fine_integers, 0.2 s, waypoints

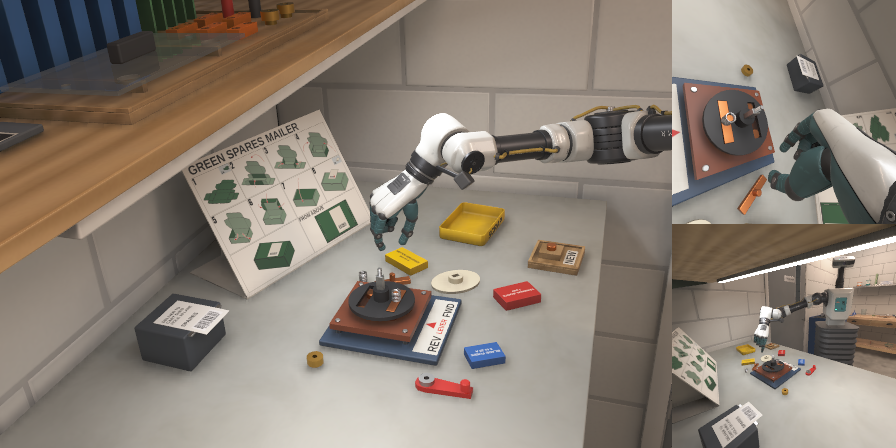R 471 -546 994, 3 -18 -98, 99 15 1, 16, tips 15 26 124, 15 69 126, 6 43 74, -10 40 66, -21 39 59. Base. Camera 805 564 1620, -18 -88 -45, -97 24 -8
47095,-54601,99415,19484,22700,-1760,1557,1523,2556,12436,1478,6888,12581,639,4338,7390,-1028,4004,6565,-2132,3938,5939,0,0,0

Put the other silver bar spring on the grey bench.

47986,-51195,101245,14907,24696,-2083,1542,1515,2566,12437,1463,6848,12573,622,4351,7387,-1035,3992,6559,-2096,3944,5948,-20,4,-3
